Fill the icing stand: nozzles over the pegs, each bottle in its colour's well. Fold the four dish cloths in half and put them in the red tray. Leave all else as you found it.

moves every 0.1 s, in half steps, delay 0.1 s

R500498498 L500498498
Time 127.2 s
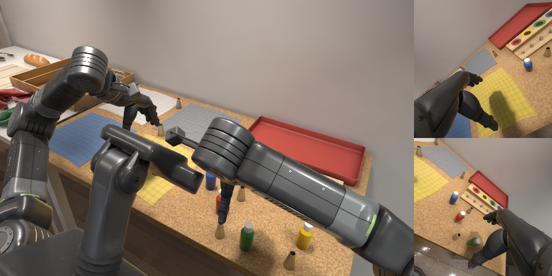C534 R516612351500600500554500584096t515488623i521606624m504606625r487607622l472604602e569590296 L457607404500600500446500416096t515512623i521394624m504394625r487393622l472396602e386605408

hold
Ri501500500r500489501l500498501
Ri502500500m501500500r500458494l502476507
Rm502500500r502437467l506446496
Rm502500500r503452448l507440467
Ri501500500l505464455
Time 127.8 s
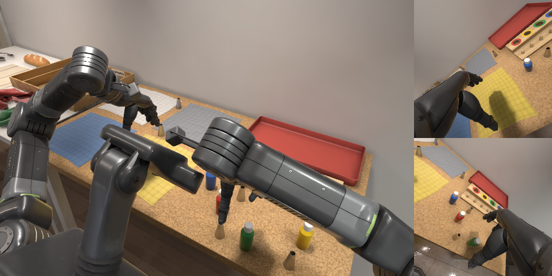C534 R516612351500600500554500584096t515488623i523605624m505606625r489548600l476560604e569590296 L457607404500600500446500416096t515512623i521394624m504394625r487393622l472396602e386606408

Rl501491467
Rl500501486
Rr500500498l500501496
Rr500500496l500501497
Li501500500r500511501l500502501
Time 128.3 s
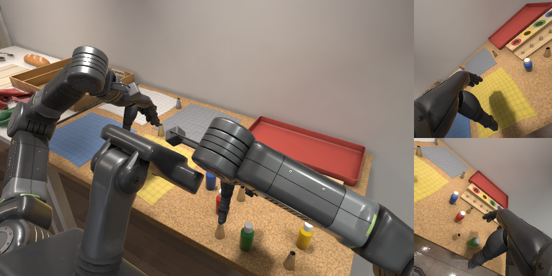C534 R516612351500600500554500584096t515488623i524605624m506606625r490540569l479539561e569590296 L457607404500600500446500416096t515512623i521394624m504394625r487393622l472396602e386606408

Li502500500m501500500r500542494l502524507
Li502500500m502500500r502563467l506554496
Lr503549448l507560467
Ll504536455
Ll501509467
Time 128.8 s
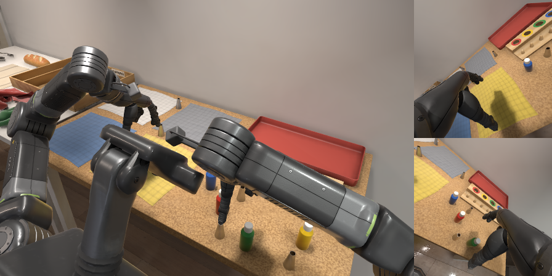C534 R516612351500600500554500584096t515488623i524605624m506606625r490540567l478539560e569590296 L457607404500600500446500416096t515512623i523394624m506394625r490460579l478460584e386606408

Lr500500496l500499488
Ri500498501 Lr500499495l501500495
R500498502t500506501i500491501m500494500 Ll501499496
R501500508500498500500t500511501i500486501m500488500e501498496
R504502515500494500500t500511501i500488500m500488500e501498492
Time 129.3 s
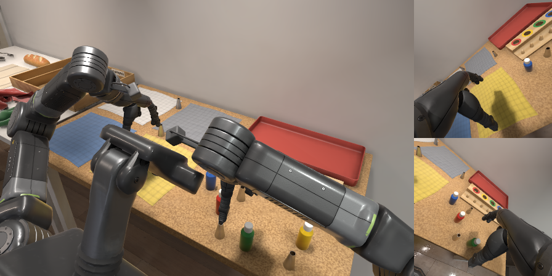C534 R516612352500600500554500584093t515492624i524598626m506602625r490540567l478539560e569590297 L457607404500600500446500416096t515512623i523394624m506394625r490460566l479461560e386606408

R507502519500490500500t500512500i500490500m500488500e503502492
R508502526502488500500t500512500i500489500m500488500e506510501
R509502532502486500500t500512500i500489500m500488500e507516509
R510504538500482500500t500512500i500490500m500488500e508520513
R511504542500480500500t500509500i500495500m500495500
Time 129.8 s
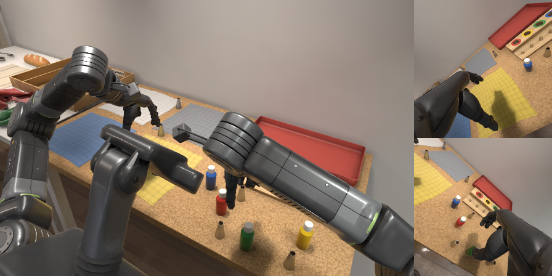C534 R517614359500600500545500589055t515511624i524579626m506582625r490540567l478539560e569591296 L457607404500600500446500416096t515512623i523394624m506394625r490460566l479461559e386605408

R511504546502480500500t500503500i500497500m500495500
R512506551502480500500t500502500
R513508555502480498500t500502500i500497500r500500499
R515508555500482498500i500500499
R513510555500482500500t500501500i500501500
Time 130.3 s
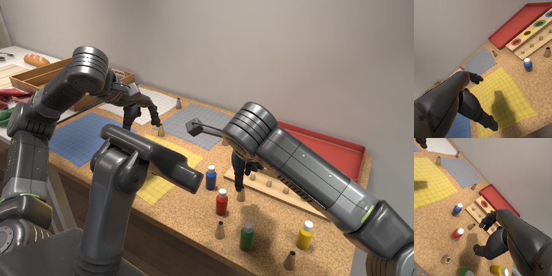C534 R521616372500600500528500596041t515518624i524574626m506575625r490540566l478539560e571596301 L457607404500600500446500416096t515512623i523394624m506394625r490460566l479461559e385605408

R514514553502484500500
R513522545502486500500
R511530534502488500500
R504534523502490500500
R504534515
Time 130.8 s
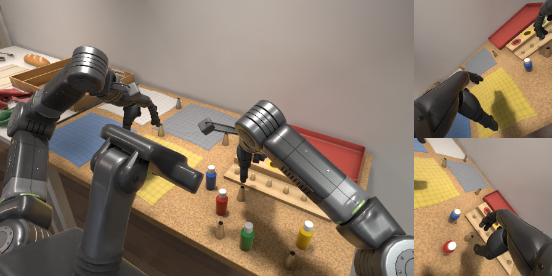C534 R524622384500600500515500599042t515518624i524576626m506575625r490540566l478539560e571603307 L457607404500600500446500416096t515512623i523394624m506394625r490460566l479461559e385605408

R503532507500498500500
R502528502
R500524498
R500518498
R500512498
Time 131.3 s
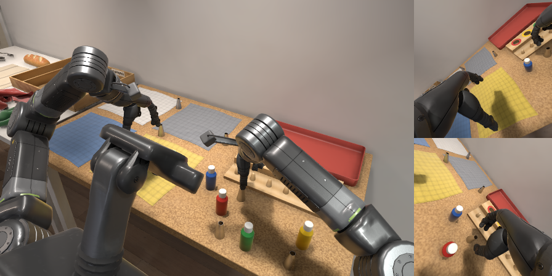C534 R524630386500600500513500599042t515518624i524576626m506575625r490540566l478539560e572608308 L457607404500600500446500416096t515512623i523394624m506394625r490460566l479461559e385605408

hold
hold
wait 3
R499496496
R499494496
hold
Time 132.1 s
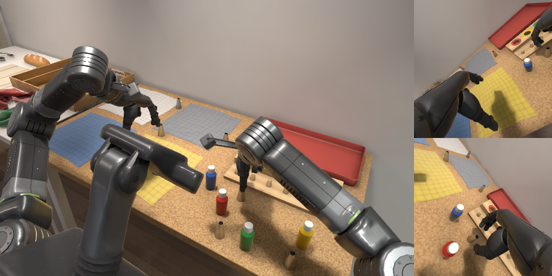C534 R524631386500600500513500599042t515518624i524576626m506575625r490540566l478539560e573609308 L457607404500600500446500416096t515512623i523394624m506394625r490460566l479461559e385605408

hold
R500498498
hold
R500502498t500503500i500497500m500497500
R502512500t500504499m500498499
R504524503t500502500m500498500
R504534503t500503500i500498500m500498500
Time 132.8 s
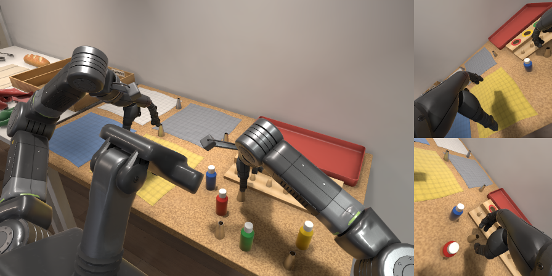C534 R525632386500600500513500599036t515521624i524573626m506573625r490540566l478539560e573609308 L457607404500600500446500416096t515512623i523394624m506394625r490460566l479461559e385605408

R502538500t500507499i500496499m500496499r500501498l501500498
R498534498t500499500i500500499m501500500r500501500l501500500
R498524498502500500500i500501500m500501500r500500501
R498512498t500496501m500502501
hold
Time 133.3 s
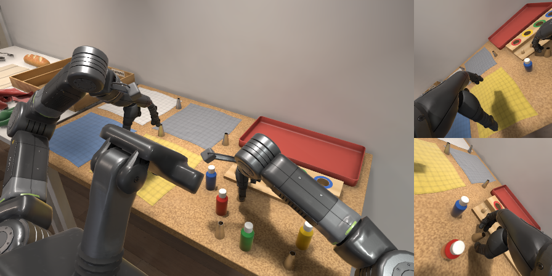C534 R525641387500600500513500599035t515522624i524572625m506572625r490540566l479539560e574614307 L457607404500600500446500416096t515512623i523394624m506394625r490460566l479461559e385605408

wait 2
Rt500505500i500497500m500496500
Rt500506500i500495500m500495500
Rt500506500i500495500m500495500
Rt500505500i500495500m500495500
Rt500505500i500495500m500495500
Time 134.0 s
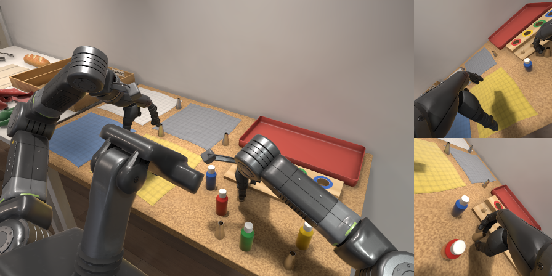C534 R525641387500600500513500599026t515527625i524568625m506568626r490540566l479539560e575614307 L457607404500600500446500416096t515512623i523394624m506394625r490460566l479461559e385605408

Rt500505500i500495500m500494500
Rt500505500i500495500m500494500
Rt500505500i500495500m500494500
Rt500505500i500495500m500494500
Rt500500499i500494499m500500499
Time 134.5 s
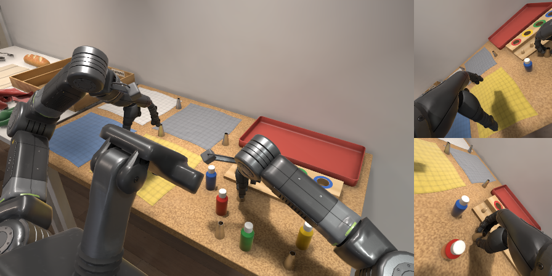C534 R525641387500600500513500599011t515533625i524560626m506559626r490540566l479539560e575614307 L457607404500600500446500416096t515512623i523394624m506394625r490460566l479461559e385605408

Rt500506498i499498499m500497498
Rt500511496i499498498m500495497r500500498l500500498
Ri499499499r500500497
Ri499497499r500500497l500500497
Rt500509498r500500497
